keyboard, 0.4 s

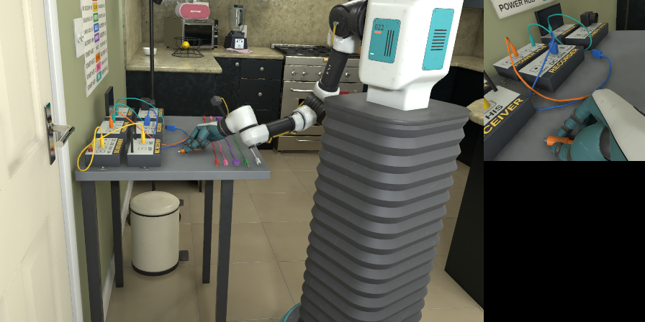R -157 471 1389, -67 68 -30, -41 0 91, 0, tips 15 36 125, 16 57 127, 7 44 66, -10 42 58, -22 41 53. Base. Camera 1338, 2 34 94, 100 -6 0

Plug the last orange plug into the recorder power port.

> a2 r1 s3 q3
